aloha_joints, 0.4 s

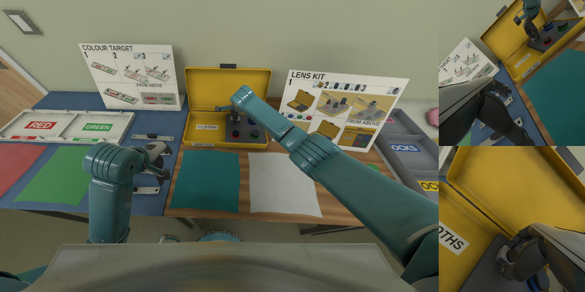R joints 61 3 -52 55 14 -67 49, 658 -75 50, 0 0 -100, 99 -11 0, 40, tips 15 20 124, 22 75 126, 4 76 125. L joints 7 9 -15 144 -1 -108 17, 370 184 112, -4 0 -100, -100 0 4, 96, tips 15 12 123, 21 -106 124, 4 -106 125. Torso joints 312. Base. Head 0 55. Camera 139 0 557, 57 0 -82, 0 -100 0
[0.128, 0.156, -0.264, 2.510, -0.024, -1.893, 0.298, 1.00, 0.015, 0.012, 0.123, 0.021, -0.106, 0.124, 0.004, -0.106, 0.125, 1.071, 0.057, -0.905, 0.963, 0.250, -1.175, 0.854, 0.42, 0.015, 0.020, 0.124, 0.022, 0.075, 0.126, 0.004, 0.076, 0.125, 0.312, 0.000, 0.000, 0.000, -0.001, 0.960]

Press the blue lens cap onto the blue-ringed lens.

[0.128, 0.156, -0.264, 2.510, -0.024, -1.893, 0.298, 1.00, 0.015, 0.012, 0.123, 0.021, -0.106, 0.124, 0.004, -0.106, 0.125, 1.084, 0.068, -0.895, 1.008, 0.261, -1.222, 0.847, 0.69, 0.015, 0.005, 0.124, 0.021, 0.088, 0.126, 0.004, 0.089, 0.125, 0.312, 0.000, 0.000, 0.000, 0.000, 0.960]
